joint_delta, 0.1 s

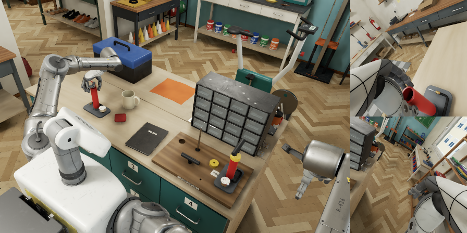R joints 51 125 -42 95 -71 65 -162, 463 -579 363, 0 0 -100, 93 -36 0, 104, tips 9 -10 133, 25 112 135, 7 113 135, -11 113 131. L joints 97 66 -111 69 102 -105 155, 632 575 156, 1 0 -100, 78 -62 0, 39, tips 14 -23 134, 26 -77 136, 7 -79 135, -11 -44 71. Torso joints 708. Base. Camera -200 -466 1026, 67 39 -64, 54 -84 6

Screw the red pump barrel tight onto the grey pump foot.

R501501499500502500499500 L507436440359623464569491t500499500i500501500m500502500r500501500 B500500500
